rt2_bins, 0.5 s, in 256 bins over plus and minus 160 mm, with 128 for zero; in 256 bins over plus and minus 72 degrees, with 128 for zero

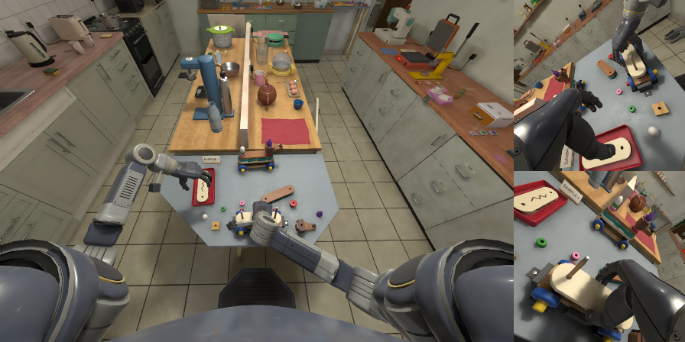R 367 -4 82, 0 0 -100, 100 1 0, 52, tips 16 13 124, 24 79 125, 7 80 125, -10 43 56, -22 42 51. L 465 244 184, 0 0 -100, -28 96 0, 71, tips 15 -4 125, 24 -90 125, 6 -90 125, -10 -40 66, -22 -39 59. Base. Head 0 54. Camera 105 1 794, 58 0 -81, 0 -100 0

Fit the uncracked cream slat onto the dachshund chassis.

0 128 128 147 128 128 130 83 128 122 128 128 134 128 128 134 128 128 127 131 128 126 131 133 90 128 128 128 152 62 128 128 128 128 128 128 128 128 128 128 128 128 128 128 128 128 128 128 128 128
